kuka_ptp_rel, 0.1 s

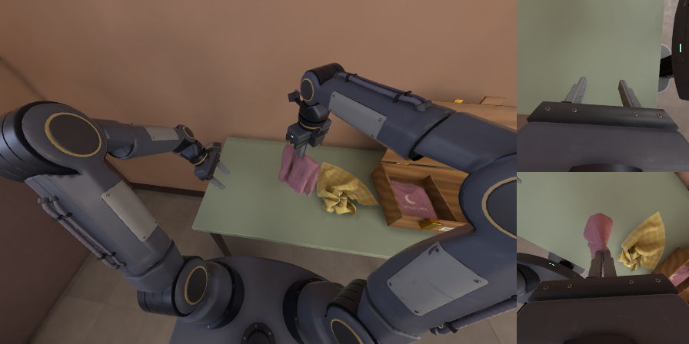R joints -38 22 -7 84 -18 79 -5, 448 -63 263, 12 0 -99, 63 -77 8, 4. L joints 4 20 -10 107 16 56 -112, 420 206 100, 1 -50 -87, -100 -1 0, 60. Torso joints 424. Base. Camera 47 12 651, 61 9 -79, 15 -99 0

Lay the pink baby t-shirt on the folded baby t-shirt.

R: PTP_REL {A1 1.52, A2 -1.44, A3 -0.14, A4 0.24, A5 -0.44, A6 0.09, A7 -3.83}
R: GRIP(0.0)
